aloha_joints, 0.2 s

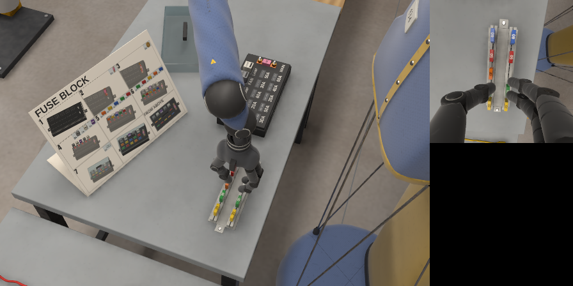R joints 79 15 -114 120 -72 -22 28, 473 33 89, 0 0 -100, -97 25 0, 22, tips 0 -23 176, 15 22 178, -15 21 178. Torso joints 942. Base. Camera 461 738 1251, 6 -58 -81, -99 -10 0
[1.384, 0.260, -1.981, 2.088, -1.258, -0.383, 0.486, 0.14, 0.000, -0.023, 0.176, 0.015, 0.022, 0.178, -0.015, 0.021, 0.178, 0.942, 0.000, 0.000, 0.000]

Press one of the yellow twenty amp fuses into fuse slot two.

[1.390, 0.162, -1.986, 2.023, -1.243, -0.359, 0.520, 0.14, 0.000, -0.023, 0.176, 0.015, 0.022, 0.178, -0.015, 0.021, 0.178, 0.942, 0.000, 0.000, 0.000]
